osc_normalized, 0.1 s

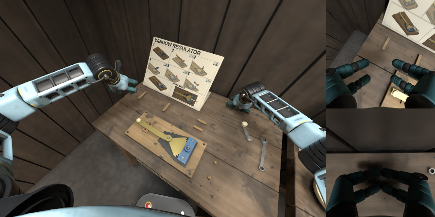R 665 -335 807, 39 -18 -90, -41 -91 0, 0, tips 19 -7 108, 19 7 108, -19 10 110, -19 -10 110. L 561 267 945, 49 -4 -87, 6 -99 8, 40, tips 19 28 112, 19 -28 112, -19 -28 112, -19 28 112. Base. Camera 129 13 1370, 62 10 -77, 17 -99 0

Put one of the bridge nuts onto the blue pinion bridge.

[-0.001, 0.007, 0.011, 0.000, 0.000, 0.000, 1.00, 0.000, 0.000, 0.000, 0.000, 0.000, 0.000, 0.000, 0.000, 0.000, 0.000, 0.000, 0.000, 0.000, 0.000, 0.000, 0.000, 0.000, 0.000, 0.28, 0.000, 0.000, 0.000, 0.000, 0.000, 0.000, 0.000, 0.000, 0.000, 0.000, 0.000, 0.000, 0.000, 0.000, 0.000]
